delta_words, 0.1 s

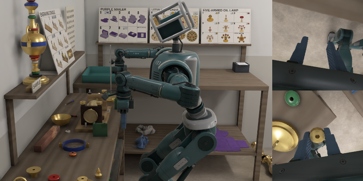R -108 583 2415, 1 100 0, 57 -1 82, 28. L -51 559 1533, 0 100 0, 3 0 100, 40. Base. Camera 1420, 0 25 97, 100 -1 0

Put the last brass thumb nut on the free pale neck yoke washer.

R right 8 up 4 ccw 10 close 27 B500500500
